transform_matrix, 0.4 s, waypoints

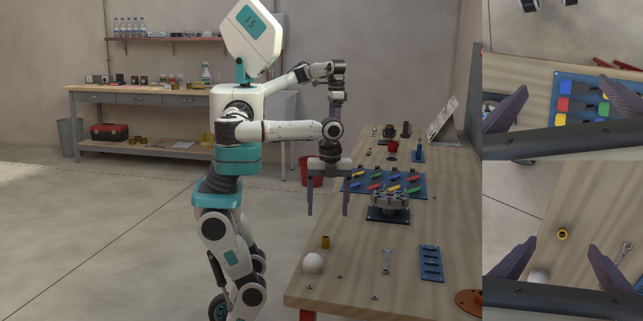R 339 -550 116, -1 0 -100, 100 -2 -1, 94. L 439 32 254, 0 0 -100, 0 100 0, 128. Base. Camera 133 -1938 651, -4 96 -26, 100 4 -1
right matrix: 0.020 1.000 -0.007 0.339 1.000 -0.020 0.003 -0.550 0.003 -0.007 -1.000 0.116; gripper: 0.094
left matrix: -1.000 0.000 0.000 0.439 0.000 1.000 0.000 0.032 0.000 0.000 -1.000 0.254; gripper: 0.128
base: 0.000 0.000 0.000

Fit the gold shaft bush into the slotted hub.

right matrix: 0.020 1.000 0.000 0.338 1.000 -0.020 -0.001 -0.550 -0.001 0.000 -1.000 0.060; gripper: 0.046
left matrix: -1.000 -0.001 0.000 0.439 -0.001 1.000 0.000 0.032 0.000 0.000 -1.000 0.254
